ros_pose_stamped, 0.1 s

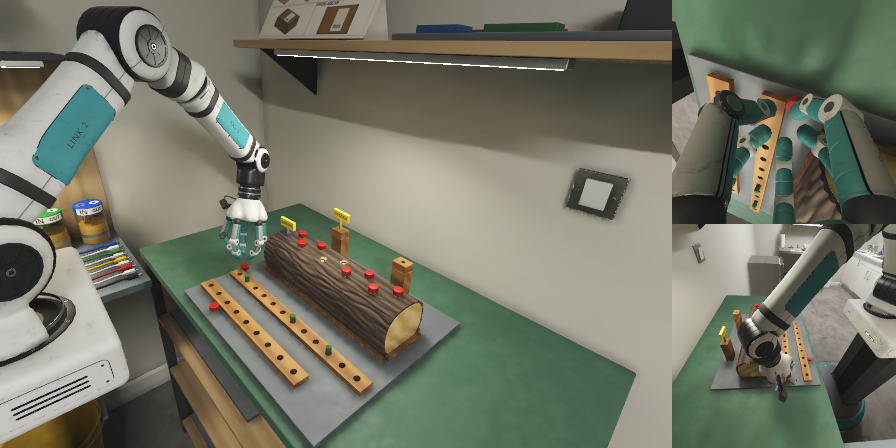R 514 229 69, -27 -16 -95, 73 -67 -9, 31, tips 0 -26 147, 22 -7 146, 13 18 147, -13 18 146, -21 -7 147. Base. Camera 132 -538 561, 62 66 -43, 74 -67 4
pose: {position: {x: 0.5136, y: 0.2289, z: 0.0693}, orientation: {x: 0.901, y: 0.404, z: -0.156, w: 0.017}}
gripper: {position: 0.0311}
thumb: {thumb_x: 0.0000, thumb_y: -0.0261, thumb_z: 0.1467}
index: {index_x: 0.0219, index_y: -0.0069, index_z: 0.1462}
middle: {middle_x: 0.0129, middle_y: 0.0180, middle_z: 0.1465}
ring: {ring_x: -0.0130, ring_y: 0.0184, ring_z: 0.1462}
little: {little_x: -0.0209, little_y: -0.0067, little_z: 0.1465}
base: {forward: 0.0000, left: 0.0000, turn_left: 0.000}

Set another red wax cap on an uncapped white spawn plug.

pose: {position: {x: 0.5137, y: 0.2287, z: 0.0692}, orientation: {x: 0.902, y: 0.403, z: -0.156, w: 0.017}}
gripper: {position: 0.0284}
thumb: {thumb_x: 0.0000, thumb_y: -0.0250, thumb_z: 0.1468}
index: {index_x: 0.0219, index_y: -0.0069, index_z: 0.1472}
middle: {middle_x: 0.0139, middle_y: 0.0190, middle_z: 0.1465}
ring: {ring_x: -0.0140, ring_y: 0.0184, ring_z: 0.1462}
little: {little_x: -0.0219, little_y: -0.0067, little_z: 0.1465}
